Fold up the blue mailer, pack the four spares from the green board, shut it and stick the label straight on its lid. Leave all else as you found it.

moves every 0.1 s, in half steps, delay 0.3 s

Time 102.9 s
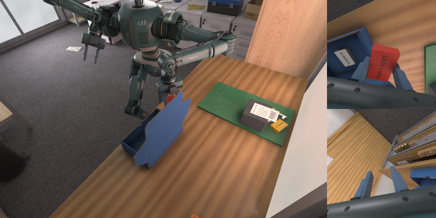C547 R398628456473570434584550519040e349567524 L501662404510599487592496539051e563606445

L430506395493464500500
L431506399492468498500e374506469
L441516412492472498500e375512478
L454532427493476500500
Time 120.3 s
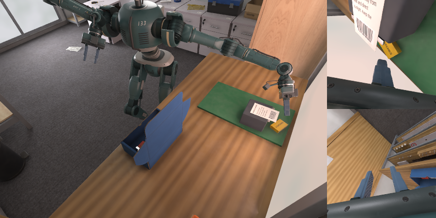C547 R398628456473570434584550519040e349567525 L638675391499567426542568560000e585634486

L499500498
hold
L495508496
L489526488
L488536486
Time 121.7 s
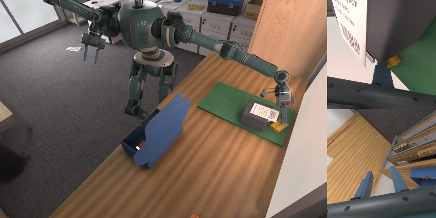C547 R398628456473570434584550519040e349567525 L637682388500567426542567561000e583636481

L500506500
hold
L500500500
hold
hold
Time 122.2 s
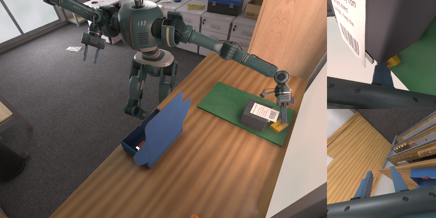C547 R398628456473570434584550519040e349567525 L637682388500567425542568560000e583636480

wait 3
L500504500
L501506502
L507506510
L513506520
L519506528
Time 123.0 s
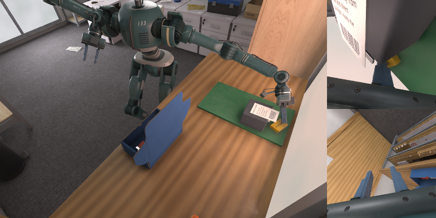C547 R398628456473570434584550519040e349567525 L637682388500567426542567561000e583636481

L522506533
L522506536
L523508538
L518506538
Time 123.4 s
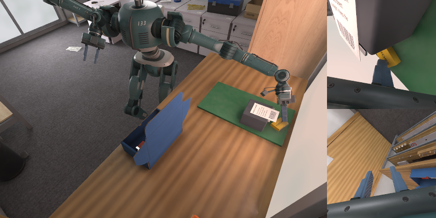C547 R398628456473570434584550519040e349567525 L639682391500566425542568560000e583637482

L517508539
L512508540
L506508542
L500508543
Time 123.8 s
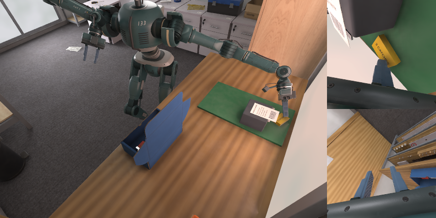C547 R398628456473570434584550519040e349567525 L643682399500566425542568560000e584637485

L495508544
L490508543
L487508542
L483508540
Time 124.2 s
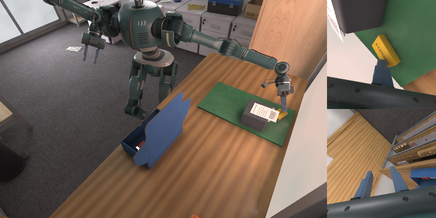C547 R398628456473570434584550519040e349567525 L644682407500566425542568560000e585639493

L479508538
L474508537
L473506532
L483506521
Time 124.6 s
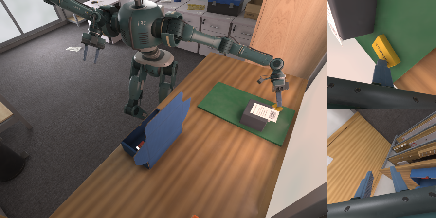C547 R398628456473570434584550519040e349567525 L641682415500566425542568560000e585641505

hold
hold
L500506500502500499500
hold
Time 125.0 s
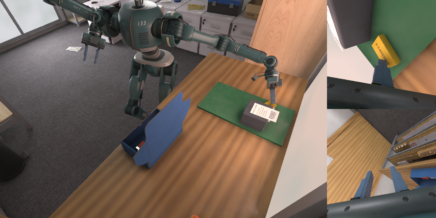C547 R398628456473570434584550519040e349567525 L637682421500566425542568560000e583643515

hold
L498480501503502498500
L498454501506506494509
L497436499509518482500
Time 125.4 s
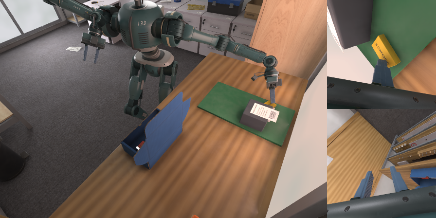C547 R398628456473570434584550519040e349567525 L636682421500566425542568560000e583643515

L497436499517532467515
L496440498522542461500
L496440498524548460508
L496444501524550460500
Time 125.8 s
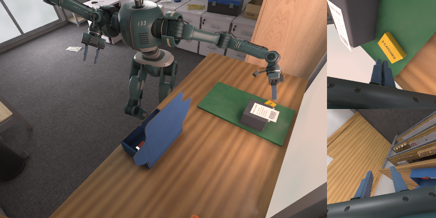C547 R398628456473570434584550519040e349567525 L636674421500570428550562560007e585638516

L494448499525550462507
L494458499524552465500
L496470498524554467508
L496484498525556469500
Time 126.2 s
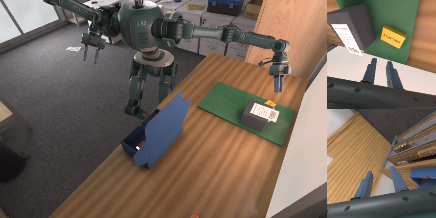C547 R398628456473570434584550519040e349567525 L635662421499581441583533545023e588627511

L496494498524558472507
L494506499525560476500
L496518501526560478508
L496532501524560479500
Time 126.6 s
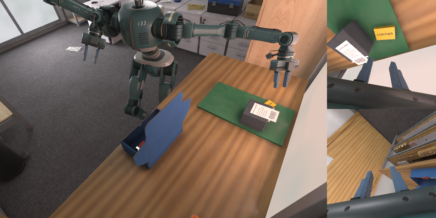C547 R398628456473570434584550519040e349567525 L634655421500590457599505510038e590619503

L496544498525562483507
L496550498524564486500
L494552499524562489508
L496554501524562493500
